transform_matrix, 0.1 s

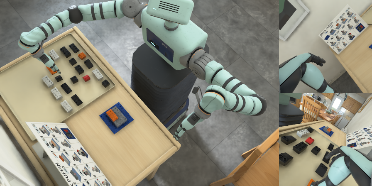R 543 -330 925, -25 4 -97, 9 100 1, 47, tips 13 -1 103, 13 80 104, 6 37 63. L 399 394 1184, 0 0 -100, -100 0 0, 81, tips 13 10 103, 18 -89 104, 3 -90 105. Base. Camera 876 514 2324, -36 -28 -89, -72 69 7
right matrix: -0.963 0.088 -0.254 0.543 0.082 0.996 0.036 -0.330 0.256 0.013 -0.967 0.925; gripper: 0.047; thumb: 0.013 -0.001 0.103; index: 0.013 0.080 0.104; middle: 0.006 0.037 0.063
left matrix: -0.001 -1.000 -0.003 0.399 -1.000 0.001 -0.002 0.394 0.002 0.003 -1.000 1.184; gripper: 0.081; thumb: 0.013 0.010 0.103; index: 0.018 -0.089 0.104; middle: 0.003 -0.090 0.105
base: 0.000 0.000 0.000

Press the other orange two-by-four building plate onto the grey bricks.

right matrix: -0.965 0.088 -0.248 0.548 0.084 0.996 0.028 -0.363 0.249 0.007 -0.968 0.914; gripper: 0.048; thumb: 0.013 -0.001 0.104; middle: 0.006 0.037 0.062
left matrix: 0.000 -1.000 -0.003 0.399 -1.000 0.000 -0.002 0.395 0.002 0.003 -1.000 1.184
